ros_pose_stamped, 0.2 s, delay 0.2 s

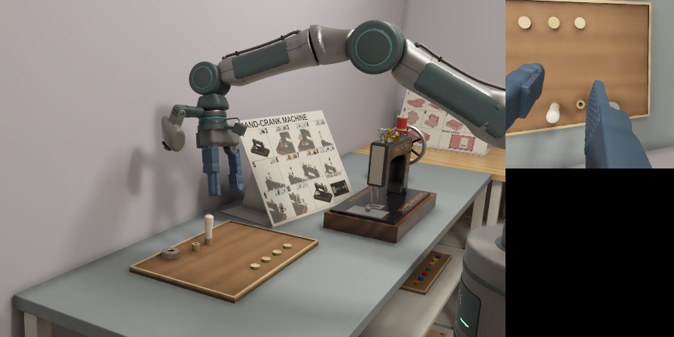R 699 -111 158, -14 28 -95, 68 72 12, 48. Base. Camera 510 1190 521, 8 -97 -23, -99 -10 5
pose: {position: {x: 0.6993, y: -0.1111, z: 0.1579}, orientation: {x: -0.356, y: -0.921, z: -0.110, w: 0.116}}
gripper: {position: 0.0482}
base: {forward: 0.0000, left: 0.0000, turn_left: 0.000}

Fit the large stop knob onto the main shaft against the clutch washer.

pose: {position: {x: 0.7718, y: -0.0679, z: 0.1020}, orientation: {x: -0.225, y: -0.974, z: -0.021, w: 0.027}}
base: {forward: 0.0000, left: 0.0001, turn_left: 0.000}
